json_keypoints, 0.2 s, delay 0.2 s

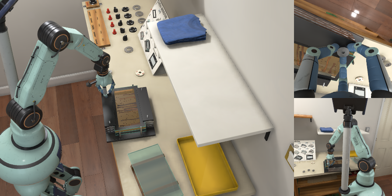R 358 237 92, 0 0 -100, 17 98 0, 22, tips 0 -19 146, 17 10 146, -16 10 146. Base. Camera 296 -1136 1491, 14 67 -73, 97 -24 -3
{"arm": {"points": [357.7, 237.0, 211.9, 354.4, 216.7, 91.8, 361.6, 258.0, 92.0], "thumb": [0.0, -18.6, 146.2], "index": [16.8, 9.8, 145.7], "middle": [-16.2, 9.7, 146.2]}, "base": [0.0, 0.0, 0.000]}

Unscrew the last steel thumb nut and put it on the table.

{"arm": {"points": [358.5, 237.4, 212.3, 367.1, 227.3, 92.3, 349.6, 248.3, 92.4], "thumb": [0.0, 2.3, 135.3], "index": [-6.2, -5.2, 129.7], "middle": [9.4, -4.7, 129.2]}, "base": [-0.1, 0.0, 0.000]}
